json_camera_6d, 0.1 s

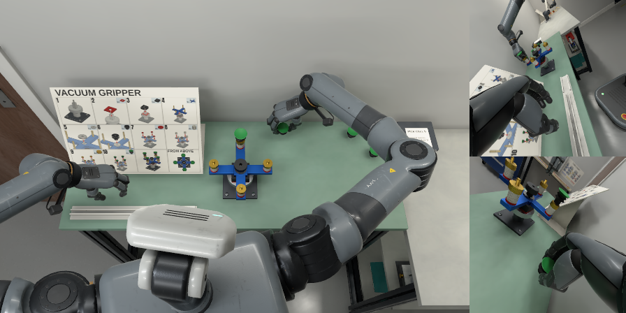R 156 -89 1228, 0 44 90, -100 3 -2, 23, tips 17 27 123, 25 67 125, 6 66 124, -13 41 60. L -340 102 1054, 0 46 89, -94 31 -16, 36, tips 17 -20 124, 26 -72 124, 6 -73 124, -13 -41 67. Camera 1141, 0 -45 -89
{"right": {"position": [0.156, -0.089, 1.228], "rotation": [0.035, 0.899, -0.436, -0.999, 0.030, -0.018], "gripper": 0.023, "thumb": [0.017, 0.027, 0.123], "index": [0.025, 0.067, 0.125], "middle": [0.006, 0.066, 0.124], "ring": [-0.013, 0.041, 0.060]}, "left": {"position": [-0.340, 0.102, 1.054], "rotation": [0.343, 0.834, -0.432, -0.939, 0.306, -0.157], "gripper": 0.036, "thumb": [0.017, -0.020, 0.124], "index": [0.026, -0.072, 0.124], "middle": [0.006, -0.073, 0.124], "ring": [-0.013, -0.041, 0.067]}}

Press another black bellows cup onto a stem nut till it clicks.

{"right": {"position": [0.140, -0.107, 1.166], "rotation": [0.115, 0.891, -0.439, -0.993, 0.101, -0.054], "gripper": 0.009, "thumb": [0.017, 0.031, 0.122], "index": [0.025, 0.065, 0.124], "middle": [0.006, 0.065, 0.124], "ring": [-0.013, 0.041, 0.060]}, "left": {"position": [-0.340, 0.103, 1.054], "rotation": [0.344, 0.834, -0.431, -0.939, 0.306, -0.157], "gripper": 0.035, "thumb": [0.017, -0.020, 0.124], "index": [0.026, -0.072, 0.124], "middle": [0.006, -0.073, 0.124], "ring": [-0.013, -0.041, 0.066]}}
